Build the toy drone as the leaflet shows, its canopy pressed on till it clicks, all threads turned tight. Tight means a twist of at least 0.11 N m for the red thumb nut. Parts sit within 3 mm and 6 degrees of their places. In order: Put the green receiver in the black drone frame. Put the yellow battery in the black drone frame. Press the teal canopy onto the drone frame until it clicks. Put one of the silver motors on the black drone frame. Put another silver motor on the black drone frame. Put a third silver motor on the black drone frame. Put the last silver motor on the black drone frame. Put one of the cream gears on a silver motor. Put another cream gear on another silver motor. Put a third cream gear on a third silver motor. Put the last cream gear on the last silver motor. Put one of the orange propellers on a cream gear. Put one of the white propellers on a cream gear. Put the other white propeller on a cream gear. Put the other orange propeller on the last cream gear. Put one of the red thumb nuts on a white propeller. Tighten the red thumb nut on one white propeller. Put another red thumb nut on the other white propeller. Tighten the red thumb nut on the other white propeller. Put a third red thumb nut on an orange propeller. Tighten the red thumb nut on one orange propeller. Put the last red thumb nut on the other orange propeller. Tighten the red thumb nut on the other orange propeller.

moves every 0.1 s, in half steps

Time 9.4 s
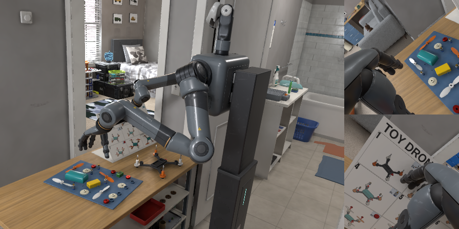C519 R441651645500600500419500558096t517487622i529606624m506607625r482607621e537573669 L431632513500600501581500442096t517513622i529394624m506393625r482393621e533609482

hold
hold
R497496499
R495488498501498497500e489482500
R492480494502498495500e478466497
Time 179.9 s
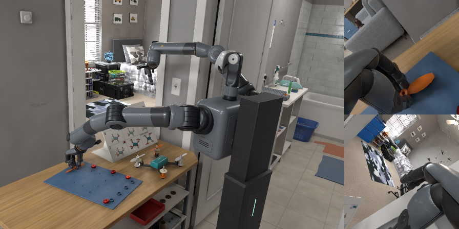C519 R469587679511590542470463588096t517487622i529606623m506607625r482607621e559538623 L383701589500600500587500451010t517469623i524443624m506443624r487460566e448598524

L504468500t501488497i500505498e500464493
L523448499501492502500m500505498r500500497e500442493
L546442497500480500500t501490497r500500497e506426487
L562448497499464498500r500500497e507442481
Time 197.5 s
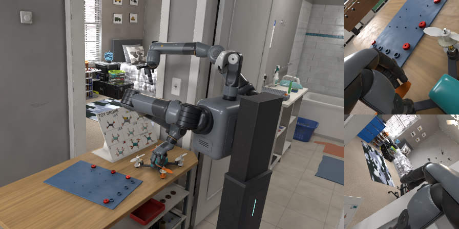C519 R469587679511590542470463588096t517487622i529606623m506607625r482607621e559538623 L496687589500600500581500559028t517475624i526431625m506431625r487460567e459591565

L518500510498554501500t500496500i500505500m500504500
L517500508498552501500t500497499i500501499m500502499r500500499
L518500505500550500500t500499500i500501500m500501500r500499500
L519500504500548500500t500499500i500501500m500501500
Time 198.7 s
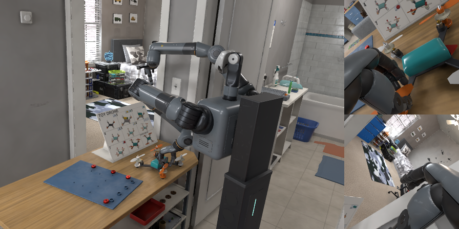C519 R469587679511590542470463588096t517487622i529606623m506607625r482607621e559538623 L507687591500600500593500462020t517471623i525435624m506435624r487460567e466580573

L507498496500522500500
L507500496500518500500
L505500497500516500500
L503500498501512502500
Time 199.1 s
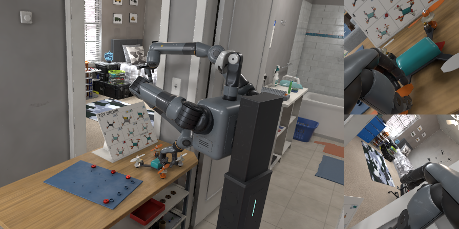C519 R469587679511590542470463588096t517487622i529606623m506607625r482607621e559538623 L508687590500600500586500449020t517471623i525435624m506435624r487460567e467578573

L502500499500508500500
L502500499498506501500
hold
L502500499500500500500
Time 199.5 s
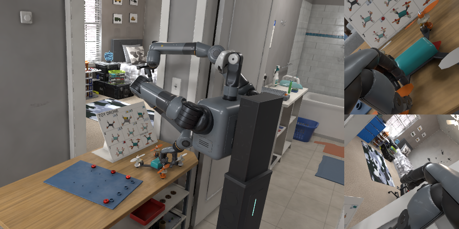C519 R469587679511590542470463588096t517487622i529606623m506607625r482607621e559538623 L508687590500600500583500445020t517471623i525435624m506435624r487460567e468577574

hold
hold
hold
L500500500500504500500
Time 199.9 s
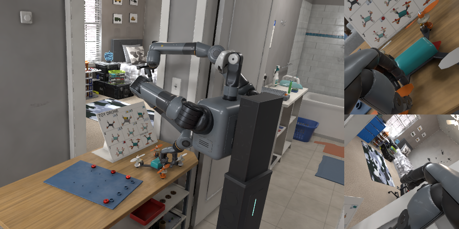C519 R469587679511590542470463588096t517487622i529606623m506607625r482607621e559538623 L508687590500600500583500445020t517471623i525435624m506435624r487460567e468577574

L502500499500508500500
L502498499500506500500
L502498499500504500500
hold
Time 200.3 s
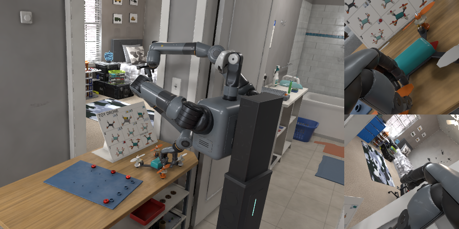C519 R469587679511590542470463588096t517487622i529606623m506607625r482607621e559538623 L509687590500600500581500441020t517471623i525435624m506435624r487460567e468576574

hold
Lt500504500i500496500m500496500
Lt500507500i501493500m500493500
hold
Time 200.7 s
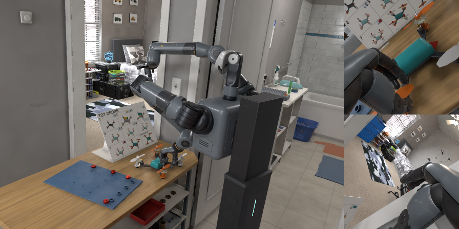C519 R469587679511590542470463588096t517487622i529606623m506607625r482607621e559538623 L509687590500600500581500441029t517476623i526430624m506430624r487460567e468576574

L500498500
L500492500
L500484500
L502478499
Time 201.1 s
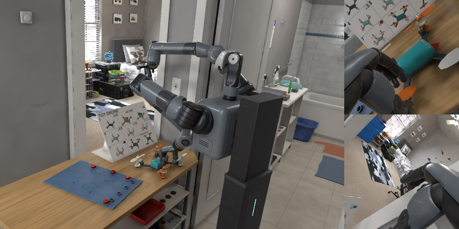C519 R469587679511590542470463588096t517487622i529606623m506607625r482607621e559538623 L509684590500600500581500441033t517478623i526428624m506428624r487460567e468575573

L502472499
L500472500
L502478499
L502486499
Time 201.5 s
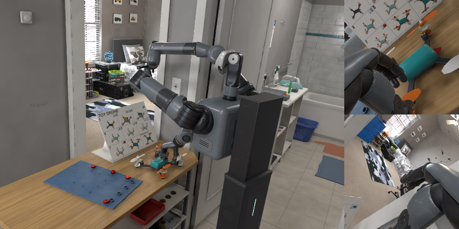C519 R469587679511590542470463588096t517487622i529606623m506607625r482607621e559538623 L509679589500600500581500441033t517478623i526428624m506428624r487460567e467570570

hold
hold
hold
L488488496500494500500
L473476491500486500500
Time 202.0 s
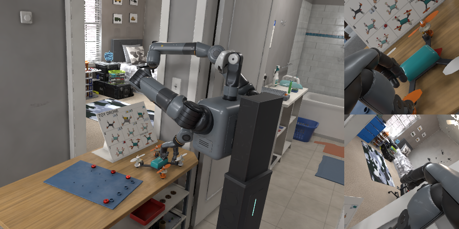C519 R469587679511590542470463588096t517487622i529606623m506607625r482607621e559538623 L509679589500600500581500441033t517478623i526428624m506428624r487460567e467568569

L448478481500464500500
L426486473502442499500
L411498468502428499500
L405506465500422500500
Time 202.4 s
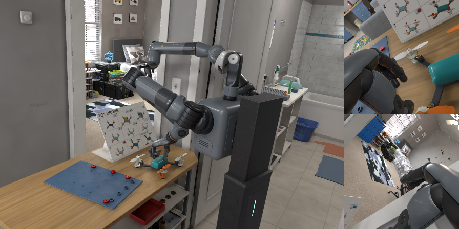C519 R469587679511590542470463588096t517487622i529606623m506607625r482607621e559538623 L493675584500600500598500478033t517478623i526428624m506428624r487460567e460566555

L403514466500420500500e472512440
L403520466502418499500e475516442
L405530465500418500500
L408540466500422500500
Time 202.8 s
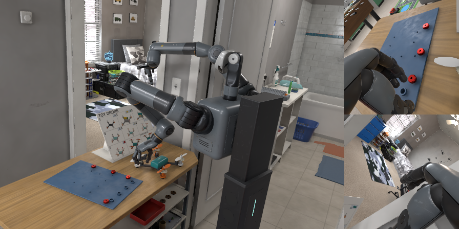C519 R469587679511590542470463588096t517487622i529606623m506607625r482607621e559538623 L473680576500600500592500540033t517478623i526428624m506428624r487460567e454570542

L420548470500438500500
L438552477500456500500
L464548487500478500500
L486538497
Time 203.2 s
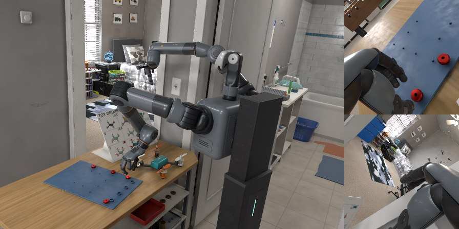C519 R469587679511590542470463588096t517487622i529606623m506607625r482607621e559538623 L459691571501600500572500569033t517478623i526428624m506428624r487460567e451578538

L497520499501500502500
hold
L500500500500500500500
hold
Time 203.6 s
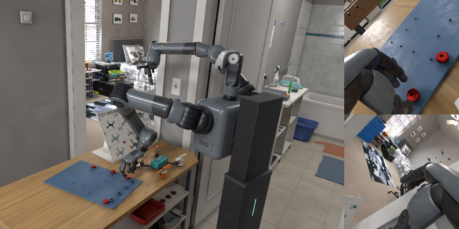C519 R469587679511590542470463588096t517487622i529606623m506607625r482607621e559538623 L458693571500600500572500570033t517478623i526428624m506428624r487460567e451580539

L501500502
L499506503
L498514504
L498518504
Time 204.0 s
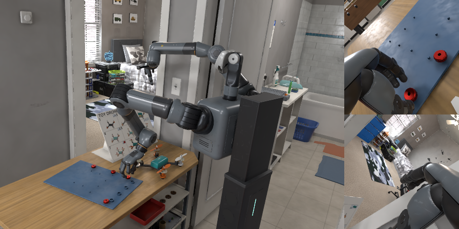C519 R469587679511590542470463588096t517487622i529606623m506607625r482607621e559538623 L458695572500600500572500570033t517478623i526428624m506428624r487460567e451581540

L498518504
L499516503
L498514501
L500510500
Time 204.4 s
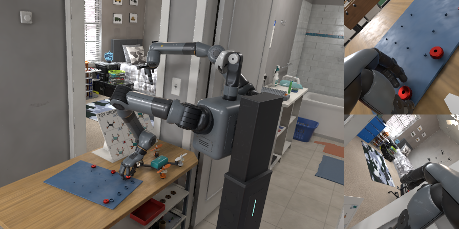C519 R469587679511590542470463588096t517487622i529606623m506607625r482607621e559538623 L458699572500600500572500570033t517478623i526428624m506428624r487460567e451583542

L500508500
L500504500
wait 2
Lt500498500i500502500m500502500
Lt500496500i500504500m500504500
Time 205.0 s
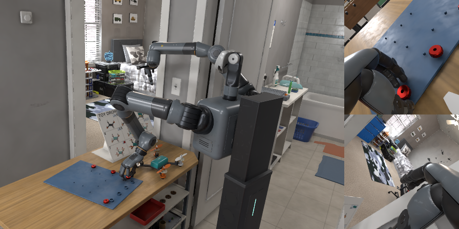C519 R469587679511590542470463588096t517487622i529606623m506607625r482607621e559538623 L458700572500600500572500570032t517478623i526429624m506429624r487460567e451584543

hold
Lt500496500i500504500m500504500
Lt500497500i500504500m500504500
Lt500497500i500504500m500504500
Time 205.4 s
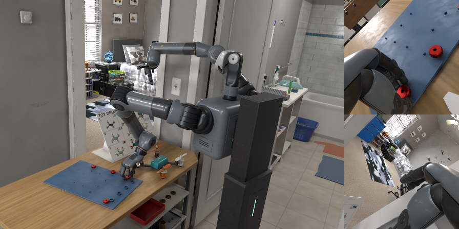C519 R469587679511590542470463588096t517487622i529606623m506607625r482607621e559538623 L458700572500600500572500570023t517474623i525434624m506434624r487460567e451584543

Lt500497500i500504500m500504500
Lt500496500i500504500m500504500
Lt500501500i500499500m500504500
Lt500498500i500501500m500500499
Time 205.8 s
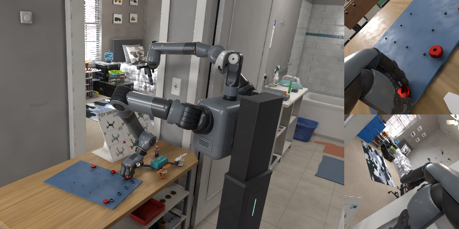C519 R469587679511590542470463588096t517487622i529606623m506607625r482607621e559538623 L458700572500600500572500570020t517473624i525436625m506437625r487460567e451584543

Lt500494499i500502499m500501499r500500499
Lt501489498i500505499m500503499r500500497
L500498500t501489497m500504499
L500484500i500506499m500505499r500500497
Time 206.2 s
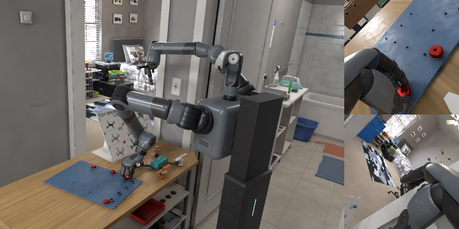C519 R469587679511590542470463588096t517487622i529606623m506607625r482607621e559538623 L458699572500600500572500570018t517471623i525436625m506437624r487460564e451584543

L504466502500498500500m500506498r500500497
L521448511500488500500r500500497
L537436522502472499500t501490498r500500497e507472503
L557438535502448499500e509484525
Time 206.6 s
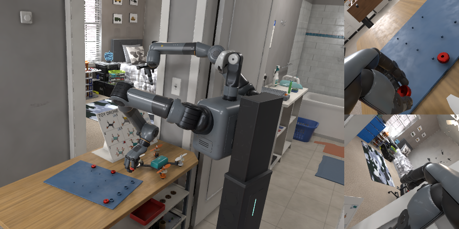C519 R469587679511590542470463588096t517487622i529606623m506607625r482607621e559538623 L463687576500600501560499580018t517472623i525437625m506438624r487460560e451578541

L572448547502428499500m500505498r500499497
L577460551501418497500
L576470546501414497500
L575476545502414496500r500499499
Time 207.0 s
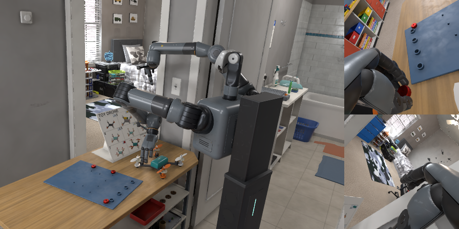C519 R469587679511590542470463588096t517487622i529606623m506607625r482607621e559537623 L480678586499600500503500600018t517472623i525437625m506438624r487459558e453581549

L574478546503414498500e505516518
L572482547503414498500e503512512
L573486549502416496500
L574490546502416496500
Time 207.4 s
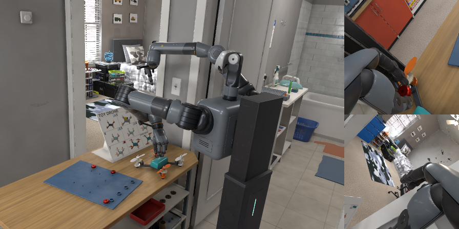C519 R469587679511590542470463588096t517487622i529606623m506607625r482607621e559538623 L496674597500600500443500582018t517472623i525437625m506438624r487458557e453584552

L572490547503414498500
L572492547503414498500
L574496546502414496500
L575500547504414495500e497502492
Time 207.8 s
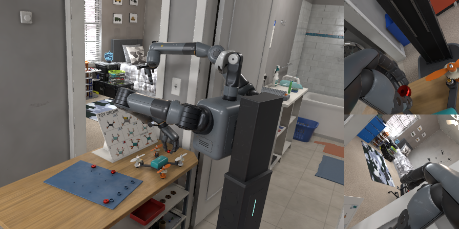C519 R469587679511590542470463588096t517487622i529606623m506607625r482607621e559538623 L511673607499600499405500531018t517472623i525437625m506438624r487458557e453587551

L575502547505416497500
L574508546503422498500
L567516543503432498500
L547526530503458498500
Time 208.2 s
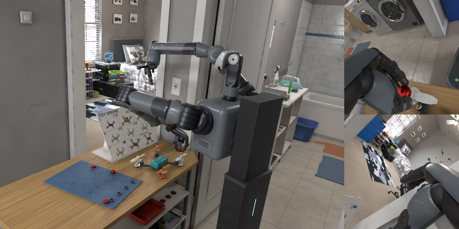C519 R469587679511590542470463588096t517487622i529606623m506607625r482607621e559538623 L526675616499600499402499478018t517471623i525437625m506438624r487458557e454585554

L523532514
L508524505
hold
hold
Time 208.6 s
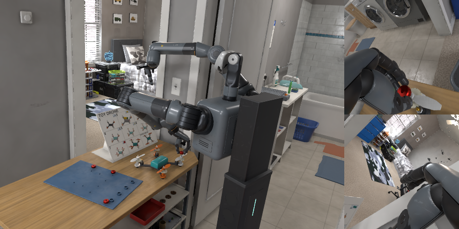C519 R469587679511590542470463588096t517487622i529606623m506607625r482607621e559538623 L528679617500600500403500475018t517471623i525437625m506438624r487458557e455588557

hold
L501502502502498499500
L503506505
L503510505
